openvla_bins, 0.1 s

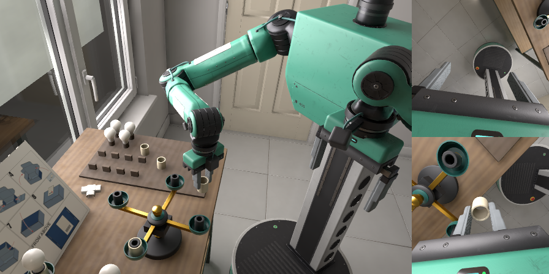R -9 128 921, -3 79 61, 75 -38 54, 32. L 244 81 569, -4 80 60, -54 -52 66, 110. Base. Camera 840, 4 -80 -60

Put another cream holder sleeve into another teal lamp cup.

127 134 111 128 128 128 61 128 128 128 128 128 128 255 128 128 128
